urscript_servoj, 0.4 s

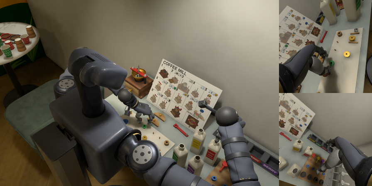R joints 105 85 -87 131 -104 77 -133, 440 -329 1140, 0 0 -100, 100 0 0, 96, tips 15 -12 123, 21 106 124, 4 106 125, -13 107 122, -28 104 102. L joints 83 47 -122 124 26 -39 63, 407 99 870, 0 -1 -100, -69 72 0, 36, tips 15 -21 124, 24 -72 125, 6 -72 125, -10 -40 66, -22 -39 59. Torso joints 749. Base. Camera -221 -497 1939, 51 51 -70, 70 -71 -1
servoj([1.8334, 1.4834, -1.5184, 2.2809, -1.8142, 1.3449, -2.3166]) # right
rq_move(0) # right
set_thumb([0.015, -0.012, 0.123]) # right
set_index([0.021, 0.106, 0.124]) # right
set_middle([0.004, 0.106, 0.125]) # right
set_ring([-0.013, 0.107, 0.122]) # right
set_little([-0.028, 0.104, 0.102]) # right
servoj([1.4568, 0.8253, -2.1297, 2.1705, 0.4619, -0.6725, 1.1003]) # left
rq_move(160) # left
set_thumb([0.015, -0.021, 0.124]) # left
set_index([0.024, -0.072, 0.125]) # left
set_middle([0.006, -0.072, 0.125]) # left
set_ring([-0.010, -0.040, 0.066]) # left
set_little([-0.022, -0.039, 0.059]) # left
set_torso([0.749])
set_base([0.000, 0.000, 0.0000])

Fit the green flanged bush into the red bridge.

servoj([1.3930, 0.8140, -2.1182, 2.1266, 0.4086, -0.6568, 1.1106]) # left
rq_move(161) # left
set_thumb([0.015, -0.022, 0.124]) # left
set_index([0.023, -0.072, 0.125]) # left
set_little([-0.021, -0.039, 0.059]) # left
set_base([0.000, 0.000, 0.0002])
